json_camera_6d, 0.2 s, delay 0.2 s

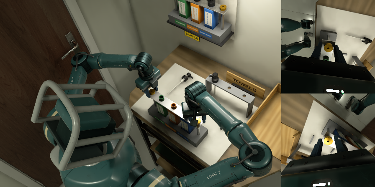R 234 112 1143, 20 57 80, -98 13 15, 38. L 52 -9 1277, 20 57 80, 72 -64 28, 39. Base. Camera 1203, -20 -57 -80
{"right": {"position": [0.234, 0.112, 1.143], "rotation": [0.021, 0.813, -0.582, -0.980, 0.132, 0.149], "gripper": 0.038}, "left": {"position": [0.052, -0.009, 1.277], "rotation": [-0.668, -0.519, 0.532, 0.718, -0.639, 0.278], "gripper": 0.039}, "base": [0.000, 0.000, 0.000]}

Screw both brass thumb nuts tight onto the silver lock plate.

{"right": {"position": [0.233, 0.112, 1.145], "rotation": [0.020, 0.813, -0.581, -0.980, 0.132, 0.151], "gripper": 0.021}, "left": {"position": [0.053, -0.010, 1.275], "rotation": [-0.668, -0.519, 0.533, 0.718, -0.639, 0.278], "gripper": 0.022}, "base": [0.000, 0.000, 0.000]}
